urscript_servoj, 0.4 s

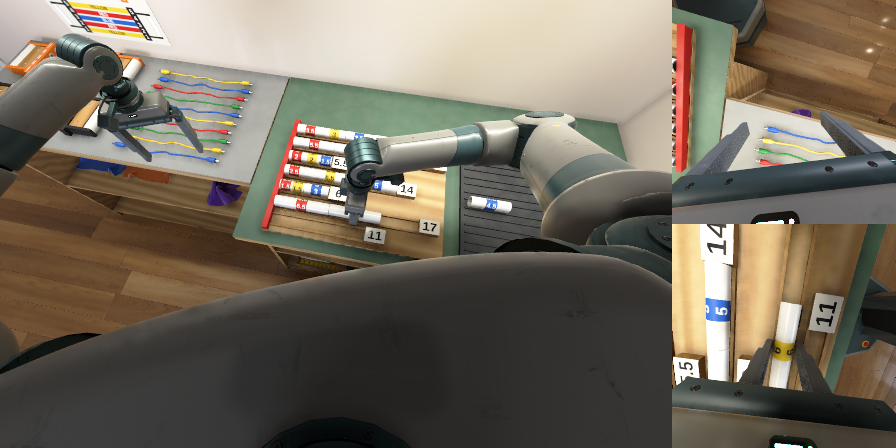R joints 52 36 -89 122 53 -88 19, 413 -133 835, 0 0 -100, -92 39 0, 42. L joints 62 44 -66 88 70 -92 39, 648 329 947, 0 0 -100, 0 100 0, 128. Torso joints 833. Base. Head -12 68. Camera 112 -11 1533, 37 -8 -93, -21 -98 0
servoj([0.9132, 0.6316, -1.5490, 2.1252, 0.9258, -1.5397, 0.3311]) # right
rq_move(171) # right
servoj([1.0797, 0.7766, -1.1575, 1.5414, 1.2254, -1.6106, 0.6862]) # left
rq_move(0) # left
set_torso([0.833])
set_base([0.000, 0.000, 0.0000])
set_head([-0.2101, 1.1793])

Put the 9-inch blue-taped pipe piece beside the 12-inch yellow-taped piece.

servoj([0.9323, 0.6364, -1.5356, 2.1544, 0.9520, -1.5645, 0.3422]) # right
set_base([0.000, 0.000, -0.0001])
set_head([-0.2073, 1.1793])
